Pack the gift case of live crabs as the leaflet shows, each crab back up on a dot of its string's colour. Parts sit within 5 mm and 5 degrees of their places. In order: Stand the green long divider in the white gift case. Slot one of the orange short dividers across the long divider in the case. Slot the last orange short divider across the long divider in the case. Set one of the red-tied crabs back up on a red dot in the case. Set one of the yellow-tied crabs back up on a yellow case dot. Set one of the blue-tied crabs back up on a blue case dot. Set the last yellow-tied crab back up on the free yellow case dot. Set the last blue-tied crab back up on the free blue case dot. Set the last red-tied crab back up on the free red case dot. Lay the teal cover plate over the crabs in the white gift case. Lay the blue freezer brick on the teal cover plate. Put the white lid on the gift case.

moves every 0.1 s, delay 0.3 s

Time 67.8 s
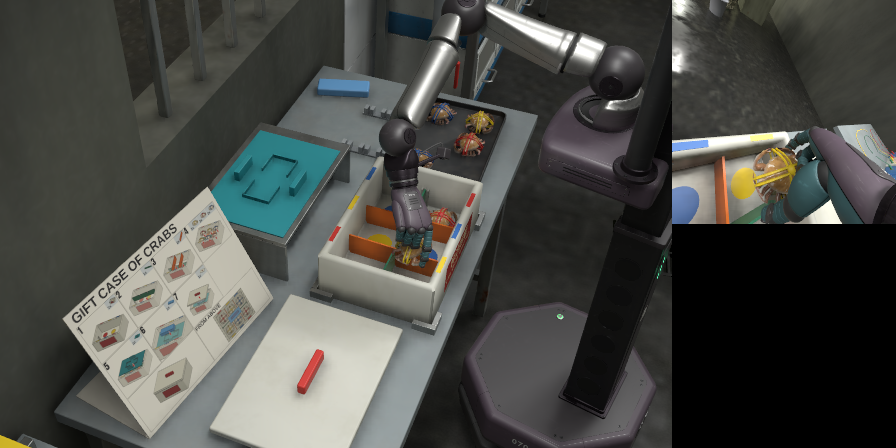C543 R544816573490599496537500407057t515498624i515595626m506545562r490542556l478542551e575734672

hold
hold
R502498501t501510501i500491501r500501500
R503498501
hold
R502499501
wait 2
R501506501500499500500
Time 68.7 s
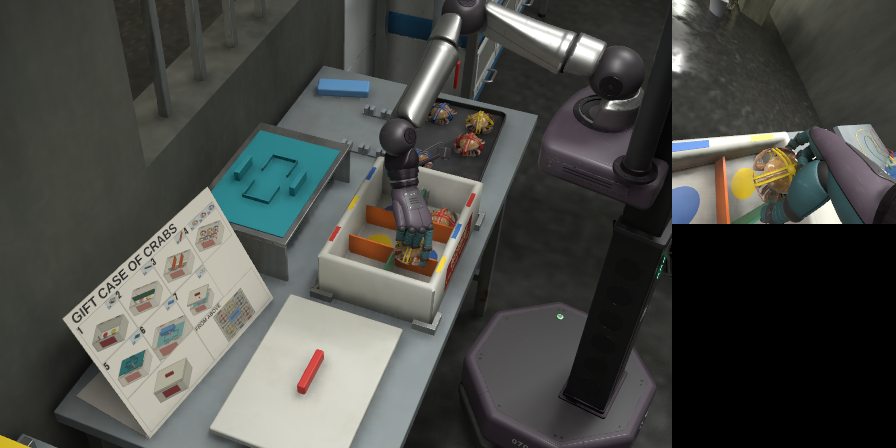C543 R545816573490599496537500407057t515498624i515595626m506545562r490543556l478542551e575734672

R501514501501498500500
R501527501
R501535500500498500500
R501542501
R501544501
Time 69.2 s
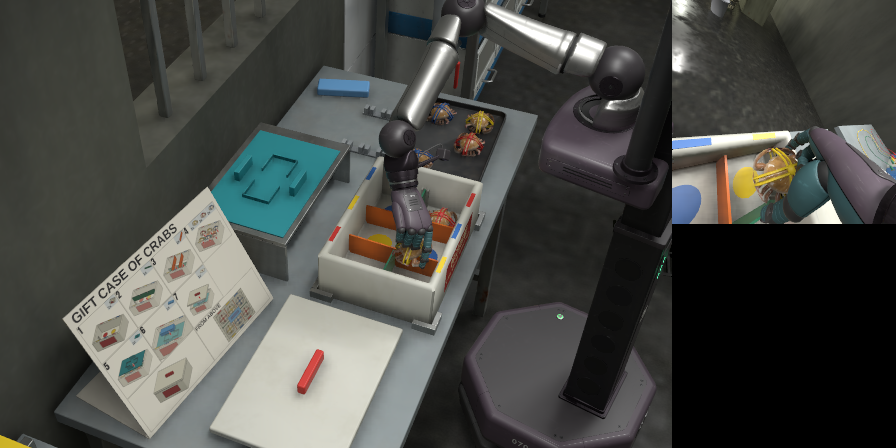C543 R544818573491599496538500408057t515498624i515595626m506545562r490543556l478542551e574735672

R502542501
R502537500
R502528500
R501518500e499515497
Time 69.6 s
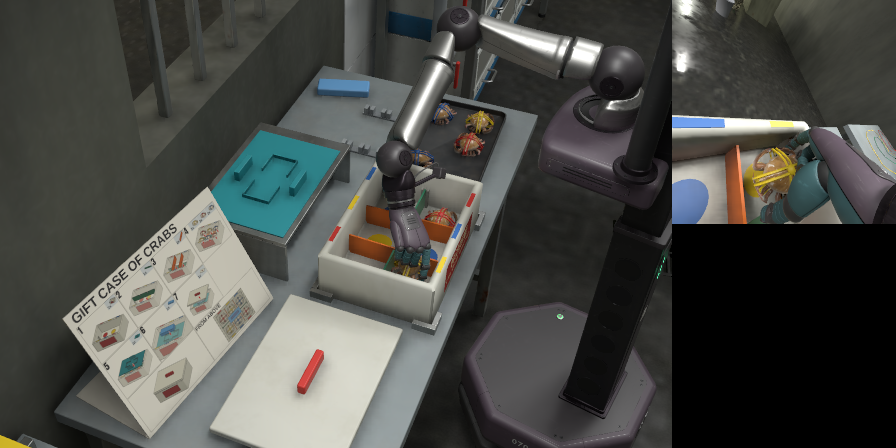C543 R544832573491600496540500408057t515498624i515595626m506545562r490543556l478542551e573744670

R501510501e500510499
R501506501t500508501i501493501e500506499
R501503500t500503500i500498500e500505499
Rt500499500i500501500
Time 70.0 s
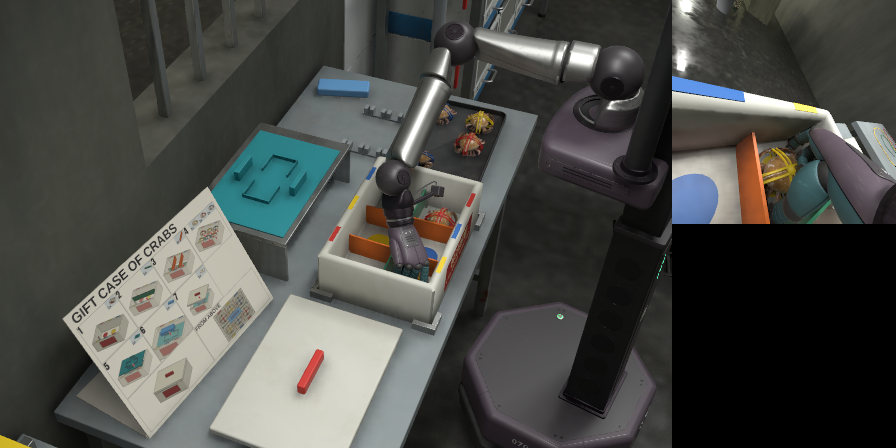C543 R544844573491600496540500408057t515498624i515595626m506545562r490543556l478542551e572751668

R502500500t500497500i499503500
Rt500495500i500505500
Rt500494499i500506499m500499505r500500503l500499504
Rt500496500m500499506r500499504l500499503
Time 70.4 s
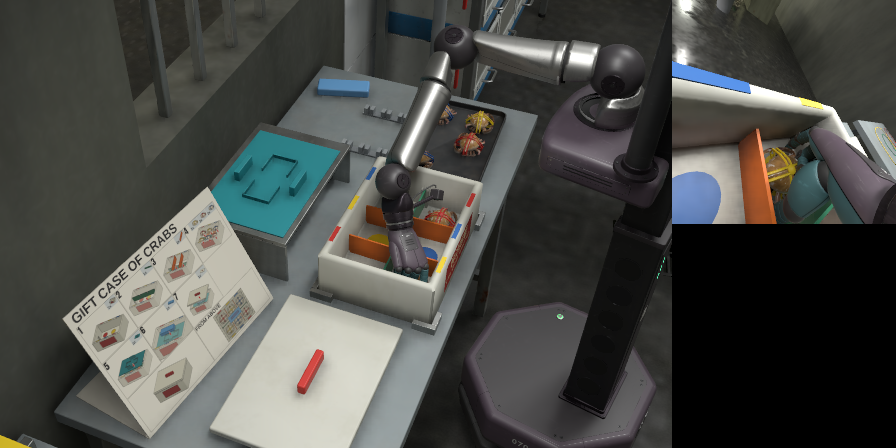C543 R544845573491599496540500408058t515497624i515596625m506545562r490543556l478542551e572753668

Ri501501500m500501507r500498507l501498506
R501498500m500500506r500499504l500499503
R501492500m500500505r500501504
R501484500m500499504r500500502l500500502
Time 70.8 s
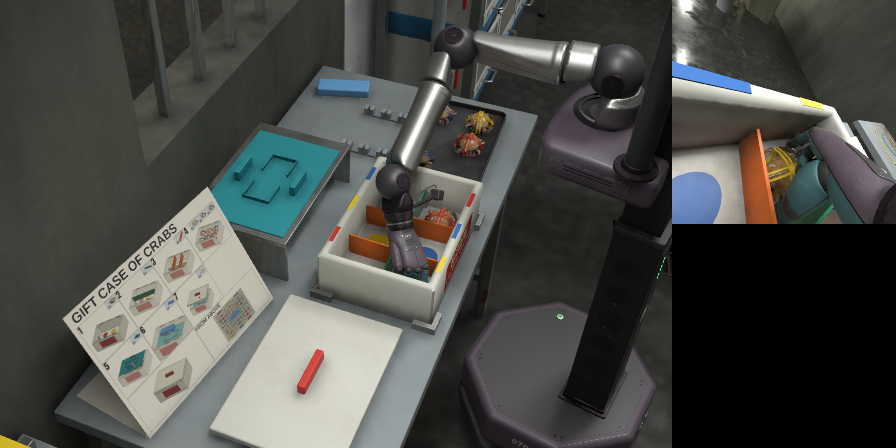C543 R544846573491599496540500408067t515491624i515602625m506544566r490542558l478541553e572753668

R501471500r500500502
R501460500
R501451500r500499501l501500502
R502449501r500499501
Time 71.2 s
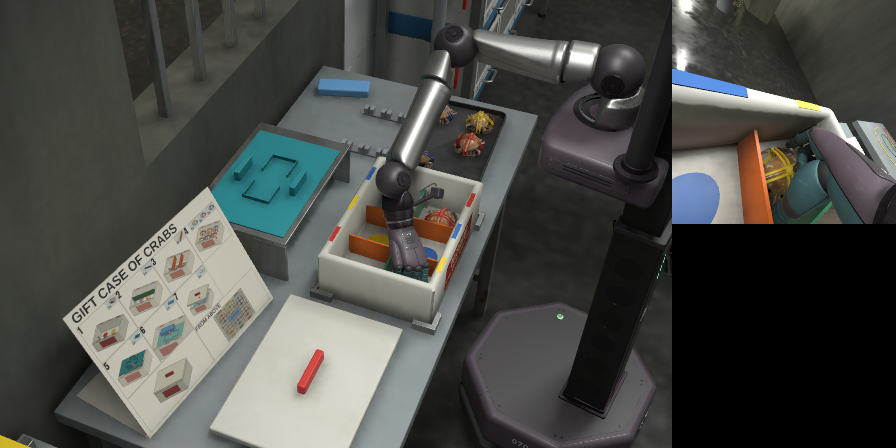C543 R544843573491599496540500408068t515491624i516602625m506544573r490542564l478540556e572752669

R502450502500501500500e507470508
R502454506500503500500r500500501e509474511
R503461520500507500500
R505469537500511500500
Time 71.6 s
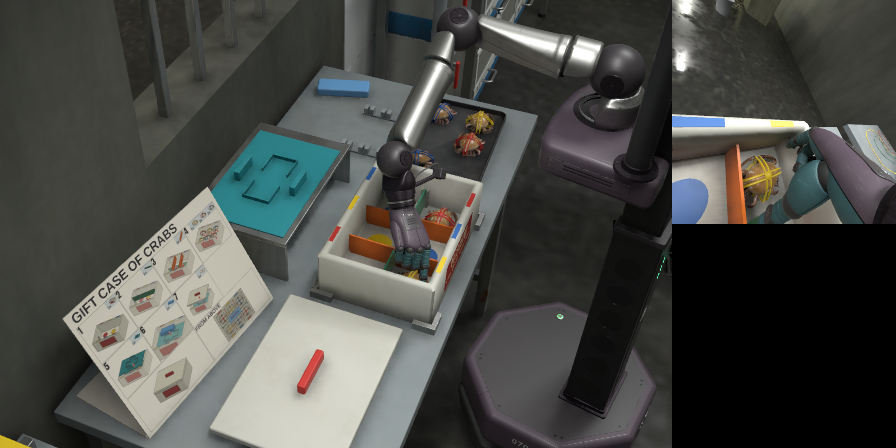C543 R544828573490599496540500408067t515491624i516602625m506544574r490541565l479539559e573741671

R507477552500515500500
R508484560500517500500
R508489563500518500500
R508492564500519500500
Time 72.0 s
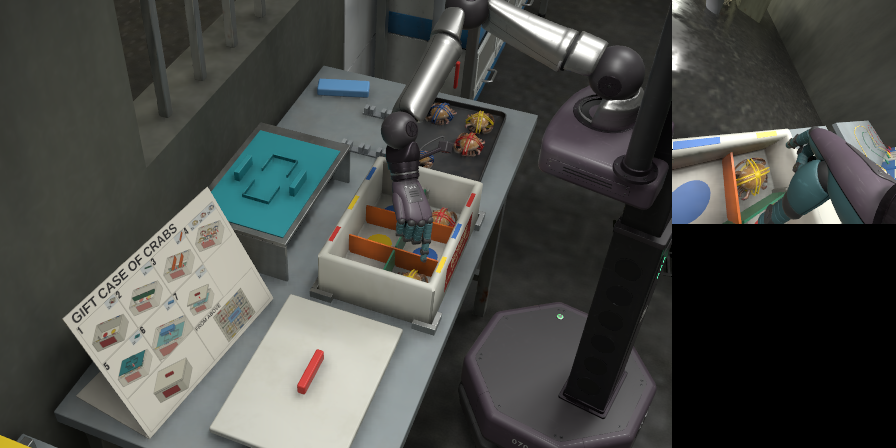C543 R545814579490599497533500406067t515491624i516602625m506544574r490541566l479540559e578731678

R509494565500520499500e549484540
R509496566500520499500e551487537
R509498566500520500500e553488533
R508498565501521500500e553487528
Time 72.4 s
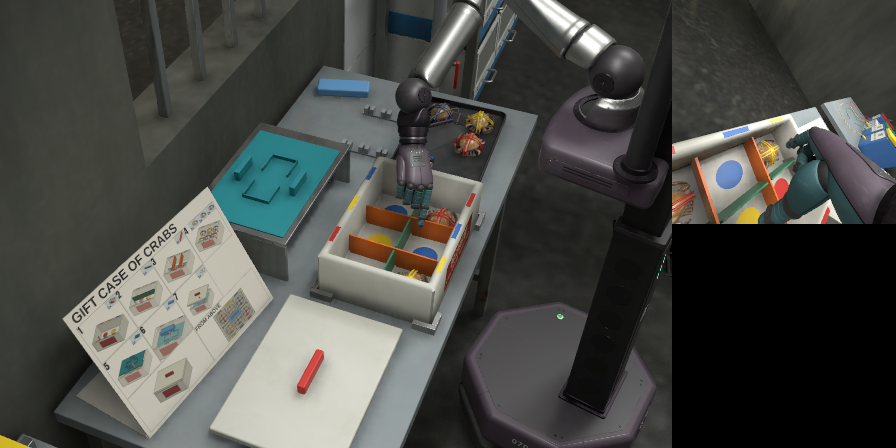C543 R547809601489599499512500401067t515491624i516602625m506544574r490541566l479540559e594722694

R508499565501522500500e553488524
R508500565500522500500e552490520
R508503565500521500500e550492517
R508505565500521500500e547495513
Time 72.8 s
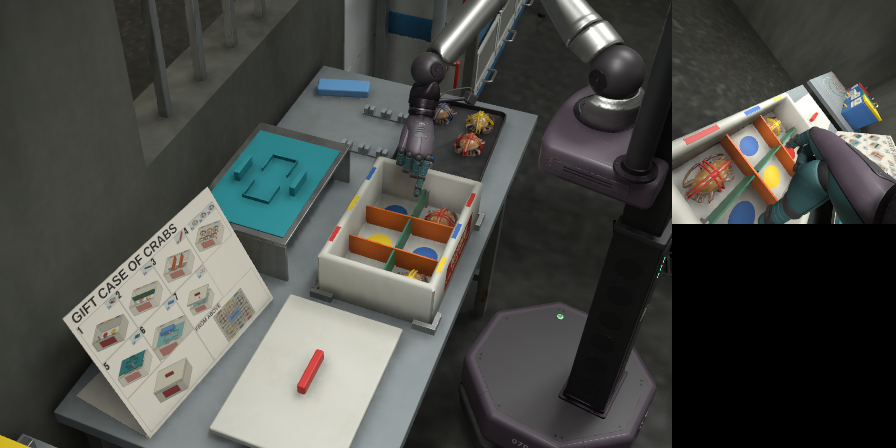C543 R550808625490599501486500401067t515491624i516602625m506544574r490541566l479540559e613717707

R508507565501521500500e545497511
R508508564501521500500
R508512563501520500500
R507517562500520500500
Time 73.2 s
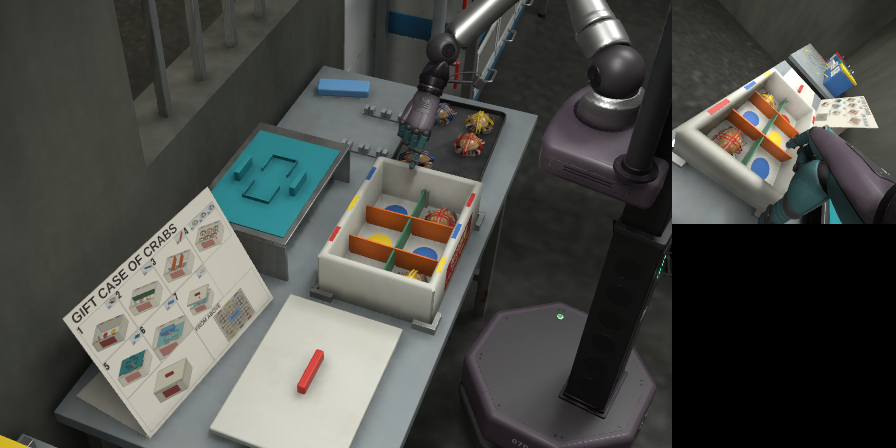C543 R553809648491599504461500408067t515491624i516602625m506544574r490541566l479540559e631714713

R507525559500519500500
R506532554500518500500
R506538541501516500500
R504540528501513500500
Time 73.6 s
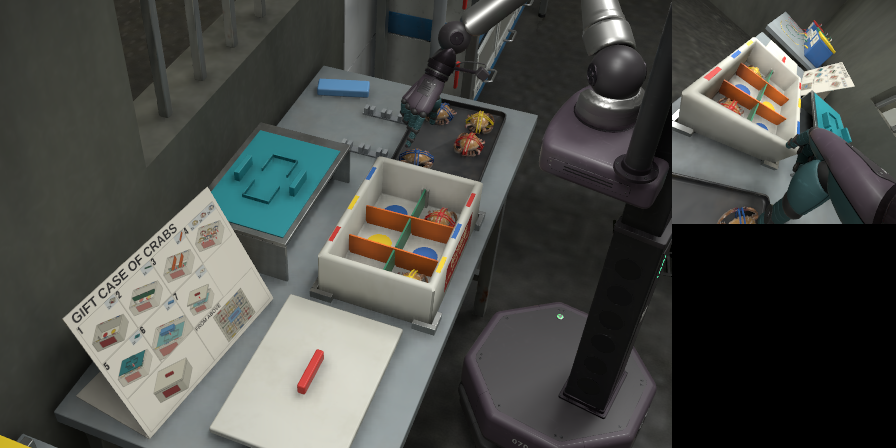C543 R556813671492599506439500421067t515491624i516602625m506544574r490541566l479540559e645715716

R502535514501510500500
R501526506500507500500
R501514501
R501506500
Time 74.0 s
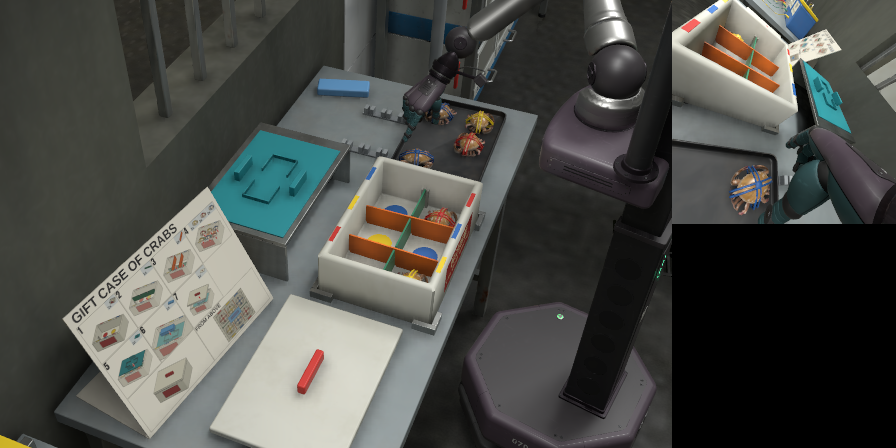C543 R558826687494600508424500435067t515491624i516602625m506544574r490541566l479540559e648721719

hold
hold
hold
hold
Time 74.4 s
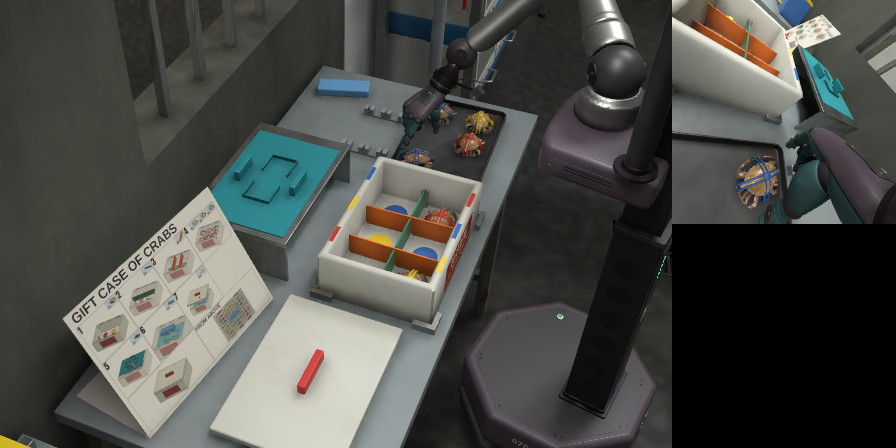C543 R558833689494600508420500440067t515491624i516602625m506544574r490541566l479540559e646724719

hold
hold
hold
R500500498
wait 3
R500505499
R499511499501500501500
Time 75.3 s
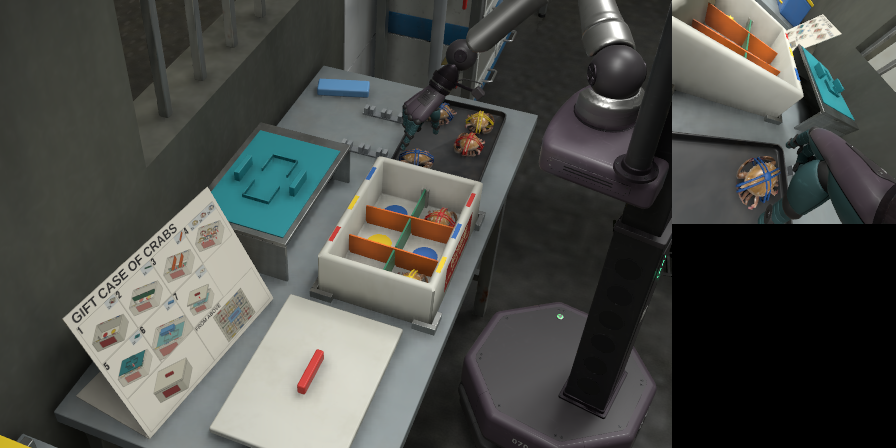C543 R558833689494600508420500440067t515491624i516602625m506544574r490541566l479540559e646724719

R499520499
R499526499
R500530499
R500529500
R501523499
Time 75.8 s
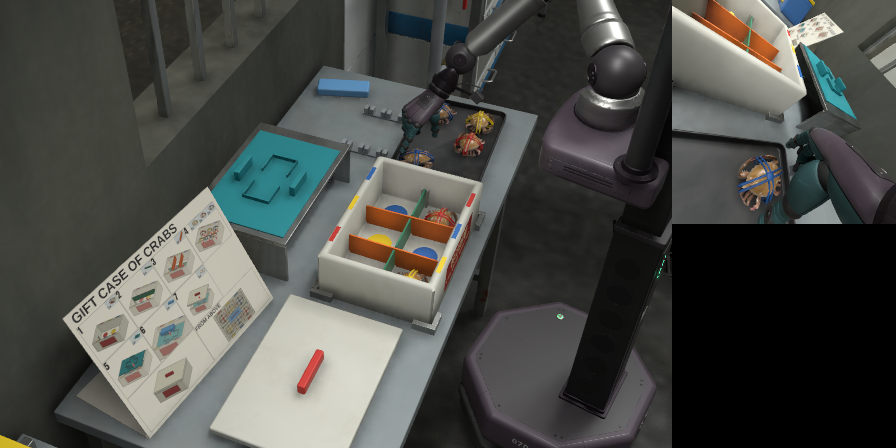C543 R557837689494599509420500440067t515491624i516602625m506544574r490541566l479540559e644726720

R501515499
R501509499
hold
R500502500
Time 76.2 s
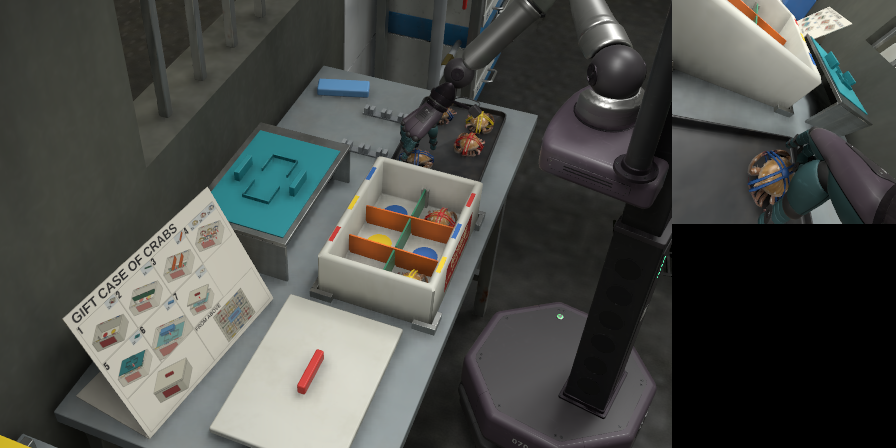C543 R557847689494599509420500440067t515491624i516602625m506544574r490541566l479540559e641734721

hold
hold
hold
Rt500508501i500494501
